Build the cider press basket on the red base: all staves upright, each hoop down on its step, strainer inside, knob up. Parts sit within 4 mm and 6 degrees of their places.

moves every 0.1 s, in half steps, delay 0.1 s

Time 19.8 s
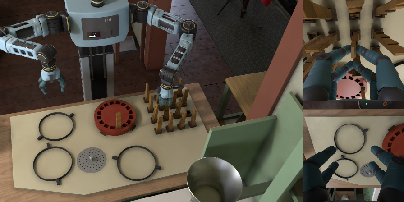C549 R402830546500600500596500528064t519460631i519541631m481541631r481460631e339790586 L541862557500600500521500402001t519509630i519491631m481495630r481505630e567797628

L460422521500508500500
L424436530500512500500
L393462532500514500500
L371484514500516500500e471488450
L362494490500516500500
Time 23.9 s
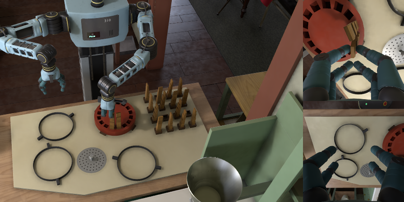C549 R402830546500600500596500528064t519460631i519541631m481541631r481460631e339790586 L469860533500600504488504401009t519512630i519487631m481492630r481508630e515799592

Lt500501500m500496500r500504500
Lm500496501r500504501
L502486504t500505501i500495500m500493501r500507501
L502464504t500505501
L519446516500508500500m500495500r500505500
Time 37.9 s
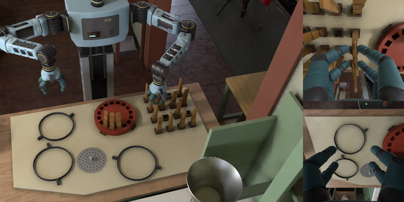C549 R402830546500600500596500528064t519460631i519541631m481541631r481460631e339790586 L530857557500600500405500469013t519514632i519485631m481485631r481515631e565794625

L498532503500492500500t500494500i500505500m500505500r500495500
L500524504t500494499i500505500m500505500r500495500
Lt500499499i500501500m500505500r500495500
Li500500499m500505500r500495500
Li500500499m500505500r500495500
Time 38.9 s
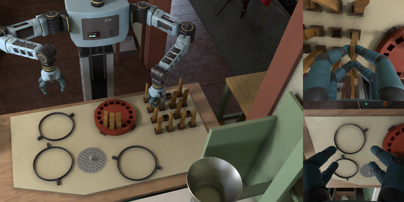C549 R402830546500600500596500528064t519460631i519541631m481541631r481460631e339790586 L529863557500600500406500465001t519507630i519489631m481495630r481505630e565797624

L477434500500496500500
L451422497500490500500
L414438493501486498500
L382462491501484498500e453478438
L361484488501482498500
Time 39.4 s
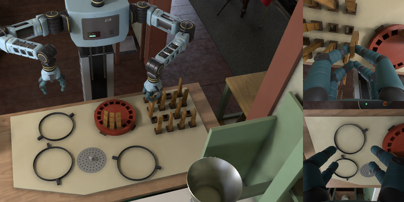C549 R403830547500600500596500528064t519460631i519540631m481541631r481460631e339790586 L521851556500600500408501460001t519507630i519489631m481495630r481505630e563793621

L352494487501482498500
L351498489501482498500
L351500489501482498500
L351500489500482500500
L352500487500482500500
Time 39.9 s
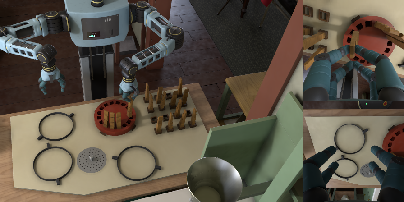C549 R402830546500600500596500528064t519460631i519541631m481541631r481460631e339790586 L491850553503600502414503448001t519507630i519489631m481495630r481505630e548791606

L358500481500484500500
L366500475500484500500
L389502467500488500500
L415504464498492499500
L447510469497496501500
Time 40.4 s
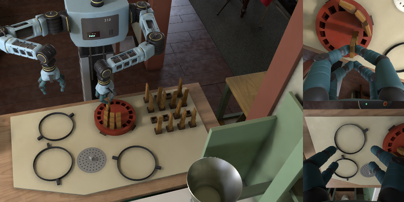C549 R402830546500600500596500528064t519460631i519541631m481541631r481460631e339790586 L463850548503600503421505439001t519507630i519489631m481495630r481505630e524792594

L469514477497498501500
L488512488
L498508496
hold
hold
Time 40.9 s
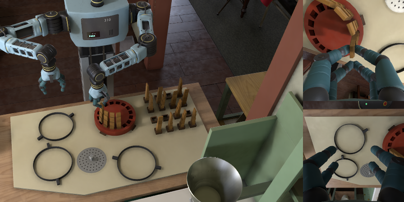C549 R402830546500600500596500528064t519460631i519541631m481541631r481460631e339790586 L457852544503600503422504438001t519507630i519489631m481495630r481505630e514793592

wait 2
L501500503
L499502502
L499508502
L500510500
L502514501
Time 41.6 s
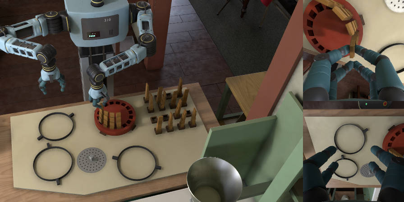C549 R402830546500600500596500528064t519460631i519540631m481541631r481460631e339790586 L457853544503600503421504438001t519507630i519489631m481495630r481505630e514794592

L502514501499500502500
L502514504
L502514504
L502514504
L502514504
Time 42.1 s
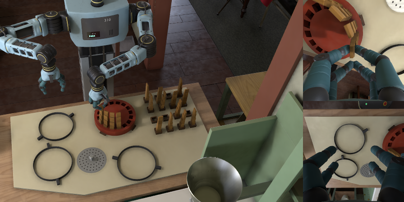C549 R402830546500600500596500528064t519460631i519541631m481541631r481460631e339790586 L457856544503600502421503438001t519507630i519489631m481495630r481505630e514795592

L502514504t500480488i500533479m500529479r500471479
L502514504t500494497i500511495m500509495r500491495
L502512504t500501500i500499500m500499500r500501500
L501508503t500503500i500496500m500497500r500503500
L501504503t500504500i500495500m500495500r500505500
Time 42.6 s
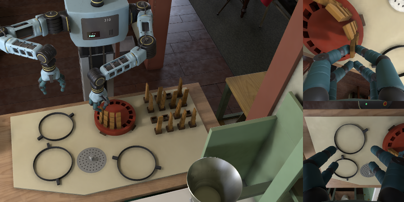C549 R402830546500600500596500528064t519460631i519540631m481541631r481460631e339790586 L457860544503600502421503438005t519509630i519488631m481494630r481507630e514797592

hold
Li500498500m500495500r500505500
Lt500502500i500501500m500496500r500504500
Lt500502500m500496500r500504500
L502488504t500506501i500497500m500493501r500507501
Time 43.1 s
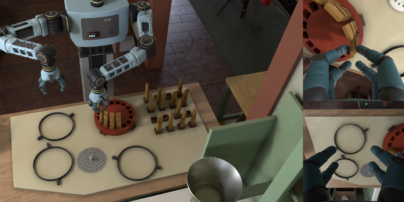C549 R402830546500600500596500528064t519460631i519540631m481541631r481460631e339790586 L457860544503600502421503438012t519513630i519484631m481488630r481512630e514797592

L502466504t500506501
L518448508500502500500
L550438513500506500500
L586448523500510500500
L618466528500514500500
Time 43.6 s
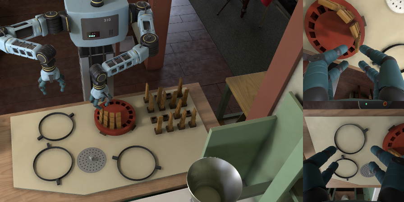C549 R402830546500600500596500528064t519460631i519540631m481540631r481460631e339790586 L461852545503600502420503440022t519519631i519481631m481482631r481518631e517794592

L634484533500514500500
L641494532499514502500
L640498534502514501500
L640500534502514501500
L640500534502514501500
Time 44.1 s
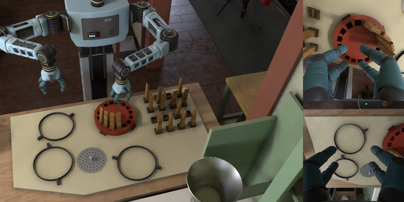C549 R402830546500600500596500528064t519460631i519540631m481541631r481460631e339790586 L488849550502600501415502448022t519519631i519481631m481481631r481519631e541791601

L643500533500514500500
L643500533500516500500e581494580
L643500533500516500500
L640500534500514500500
L640500534500514500500
